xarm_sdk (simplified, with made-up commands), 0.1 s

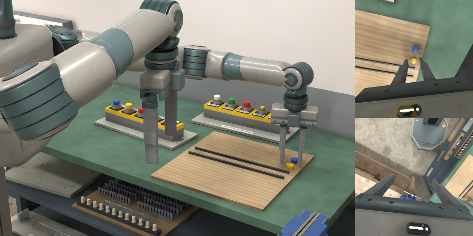R 495 -166 311, 0 0 -100, 0 100 0, 128. L 730 380 40, 0 0 -100, 100 3 0, 39. Base. Camera 807 -1221 820, -24 89 -38, 97 25 0
right.set_servo_cartesian([494.9, -166.3, 311.3, -180.0, -0.1, 180.0])
right.set_gripper_position(850)
left.set_servo_cartesian([730.0, 379.7, 40.2, -179.9, -0.1, 91.7])
left.set_gripper_position(260)
base.move(0.0, 0.0, 0.0)

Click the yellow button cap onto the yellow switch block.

right.set_servo_cartesian([495.0, -166.2, 311.2, -180.0, -0.1, 180.0])
left.set_servo_cartesian([729.3, 379.5, 24.8, -179.9, -0.1, 91.7])
base.move(0.0, -0.1, 0.0)
